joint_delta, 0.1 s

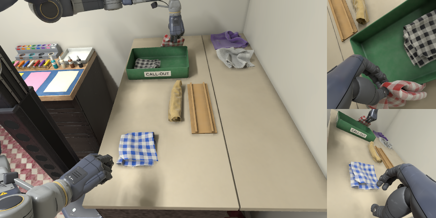R joints 87 36 -48 87 -91 105 111, 377 -359 123, 11 34 -93, 52 78 35, 38, tips 15 20 124, 24 73 126, 7 73 125, -10 40 66, -21 39 60. L joints 41 82 -77 32 84 -91 -91, 577 449 130, -8 46 -88, -14 87 47, 0, tips 14 -37 125, 23 -52 125, 6 -52 124, -10 -43 56, -22 -42 51. Torso joints 710. Base. Camera 602 -631 641, -8 71 -70, 100 4 -7

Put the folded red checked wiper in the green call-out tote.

R500500500500500500500501t500500500m500500500r500500500l500500500 L501493503512499505512499t503480493i498508497m499507496r500500500l500500500
